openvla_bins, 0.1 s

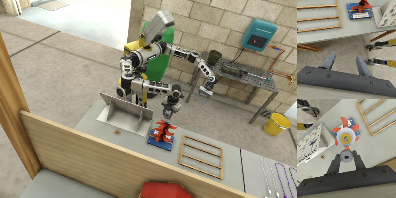R 122 106 1194, -18 73 66, 79 51 -34, 38. L 428 20 1528, -47 85 25, -76 -53 38, 60. Base. Camera 1169, 18 -73 -66

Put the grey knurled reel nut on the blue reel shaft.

132 127 130 128 128 128 65 128 128 128 128 128 128 140 128 128 128
